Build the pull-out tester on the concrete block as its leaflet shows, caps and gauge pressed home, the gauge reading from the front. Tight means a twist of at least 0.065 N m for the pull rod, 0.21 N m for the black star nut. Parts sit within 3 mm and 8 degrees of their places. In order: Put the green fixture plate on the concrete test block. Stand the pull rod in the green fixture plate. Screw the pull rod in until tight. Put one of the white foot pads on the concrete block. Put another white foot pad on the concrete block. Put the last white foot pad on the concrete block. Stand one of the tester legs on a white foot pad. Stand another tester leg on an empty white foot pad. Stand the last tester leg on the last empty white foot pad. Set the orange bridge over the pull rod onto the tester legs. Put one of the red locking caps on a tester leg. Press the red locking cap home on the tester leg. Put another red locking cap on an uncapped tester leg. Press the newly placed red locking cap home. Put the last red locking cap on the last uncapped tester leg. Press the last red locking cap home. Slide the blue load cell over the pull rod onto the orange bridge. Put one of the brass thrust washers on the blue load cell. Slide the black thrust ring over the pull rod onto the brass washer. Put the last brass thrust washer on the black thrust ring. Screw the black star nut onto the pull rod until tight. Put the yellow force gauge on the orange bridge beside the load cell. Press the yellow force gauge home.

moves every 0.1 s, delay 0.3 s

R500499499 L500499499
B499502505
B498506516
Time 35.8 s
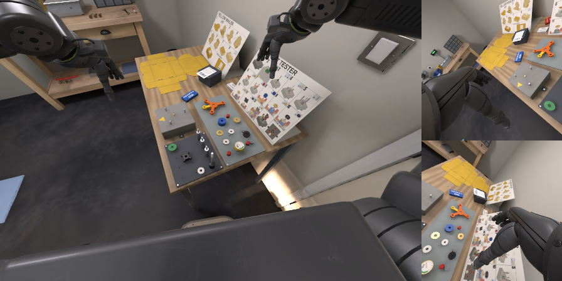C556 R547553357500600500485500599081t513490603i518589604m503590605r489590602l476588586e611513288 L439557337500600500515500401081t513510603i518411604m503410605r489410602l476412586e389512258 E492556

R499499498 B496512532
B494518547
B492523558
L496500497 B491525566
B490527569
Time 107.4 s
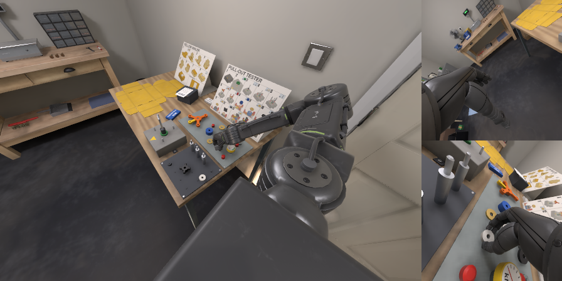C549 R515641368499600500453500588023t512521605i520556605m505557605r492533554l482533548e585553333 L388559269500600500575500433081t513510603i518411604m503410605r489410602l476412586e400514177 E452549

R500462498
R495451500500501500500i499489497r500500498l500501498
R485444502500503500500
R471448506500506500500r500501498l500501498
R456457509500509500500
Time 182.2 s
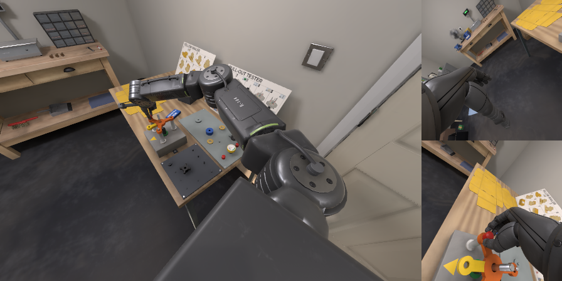C549 R430607388497600500469499595012t512526605i520550606m505551605r491536547l482535542e511546345 L388559268500600500575500433081t513510603i518411604m503410605r489410602l476412586e400515176 E452549

Rt500498500i500502500m500503500
Rt500495500i500507500m500505500r500499501l500500501
Rt500495500i500507500m500505500r500500503l501498502
Rr500499504l500499503
Rr500497504l501498503
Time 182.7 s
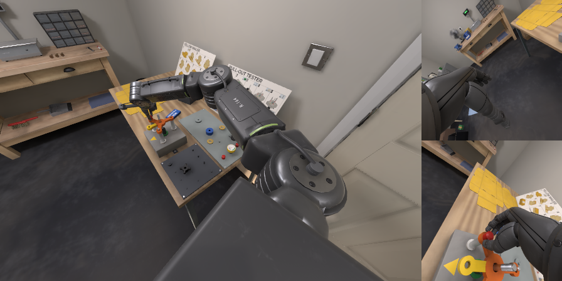C549 R430607388497600500470499595018t512523605i520553606m505555605r491536547l482535542e511546345 L388559268500600500575500433081t513510603i518411604m503410605r489410602l476412586e400515176 E452549

Rr500498504l500499504
Rm501501500r500499504
Rl500500502
Rl501500501
Rr500500501l501500501
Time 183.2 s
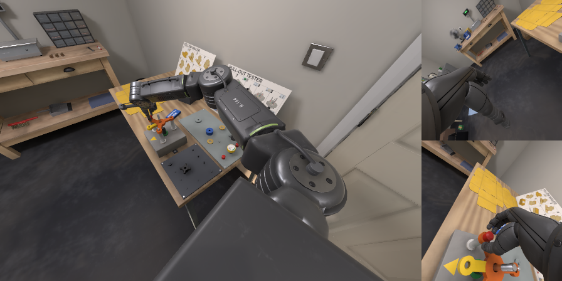C549 R430607388497600500469499595028t512519605i520560606m505559605r491533553l482533547e511546345 L388559268500600500575500433081t513510603i518411604m503410605r489410602l476412586e400515176 E452549

Rl500500501
hold
Rl500500501
hold
R501494500500500499500
R500486500500500497500
R499482505500500496500
R497485511
R497492514
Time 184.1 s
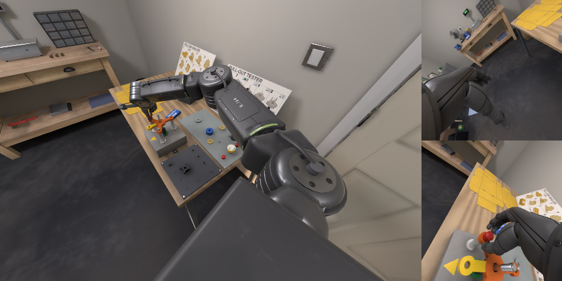C549 R430606388497600500469499595029t512519605i520560606m506560605r491534555l482532550e510546345 L388559268500600500575500433081t513510603i518411604m503410605r489410602l476412586e400515176 E452549

R498499512
R499503507
R500506503
R501508500
R501510499
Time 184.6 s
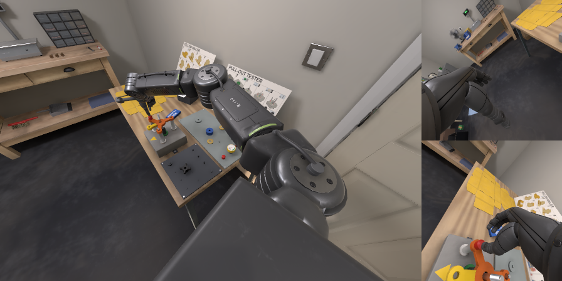C549 R429603392501600500469500595029t512519605i520560606m506560605r491534555l482532550e506546344 L388559268500600500575500433081t513510603i518411604m503410605r489410602l476412586e400515176 E452549

R501515499t501501500
R501519501
R501521501
R501521502t501499501
hold
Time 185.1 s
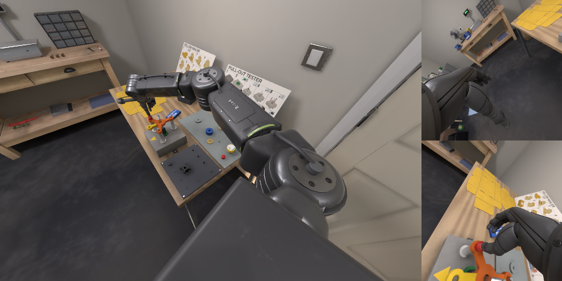C548 R428604394500600500469500595027t512520604i520560606m506560605r491534555l482532550e505548344 L388559269500600500575500433081t513510603i518411604m503410605r489410602l476412586e400515178 E452549

Rt502497502
Rt502496502
hold
R501519503t502495503
R501512503t503495503
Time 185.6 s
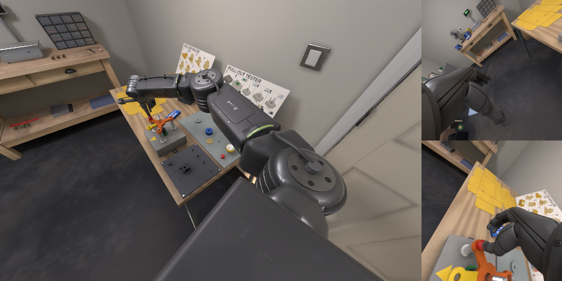C548 R427604394500600499469501595026t512521603i520560606m506560605r491534555l482532550e504548345 L388559269500600500575500433081t513510603i518411604m503410605r489410602l476412586e399515179 E452549

R501505503t503494503
R500500503
R500494501502500500500t502494502
R501484499t501496501e501488501
R504473498t501497500i500501500m500501500
R515465495501498500500t499501499
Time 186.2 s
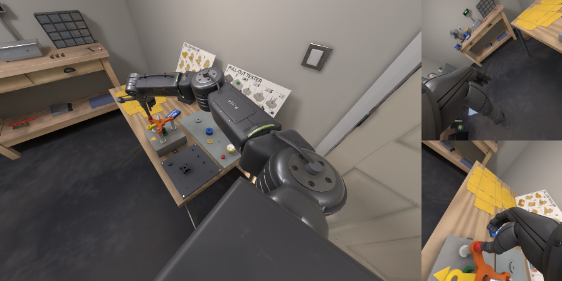C549 R428603393501600499469501595030t513517606i520560606m506560605r491534555l482532550e505547343 L388559269500600500575500433081t513510603i518411604m503410605r489410602l476412586e400515177 E452549

R529467493501495500500t499502498
R544484491500492500500
R555502490500490500500t499501499
R562516489499489500500t499501500
R564521488499489500500e570506506
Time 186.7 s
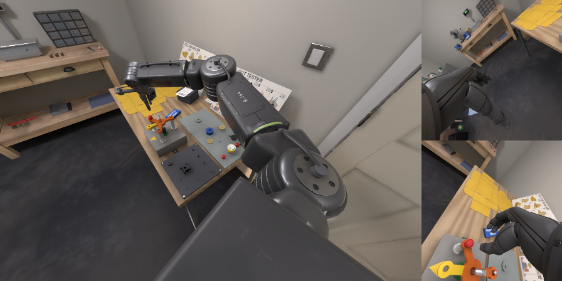C549 R436592392500600501465499594031t514517605i520561606m506561605r491534555l482532550e517539347 L388559268500600500575500433081t513510603i518411604m503410605r489410602l476412586e401515176 E452549

R564522487499489500500
R564523486499489500500
R564523486499489500500
R564524487499489499500
R564523487499489499500
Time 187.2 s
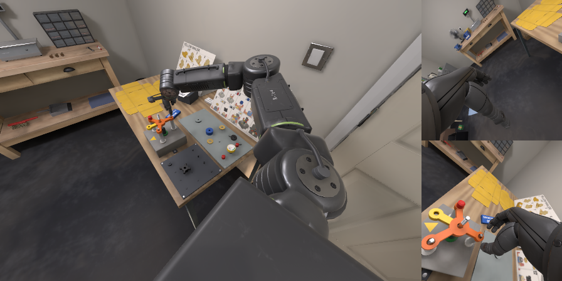C549 R461600387500600501451499587031t513518605i520561606m506561605r491534555l482532550e546542349 L388559268500600500575500433081t513510603i518411604m503410605r489410602l476412586e400515176 E452549

R563523487500488499500
R563523487500488500500
R563523487500489500500
R563522487499489500500
R563522487499489500500
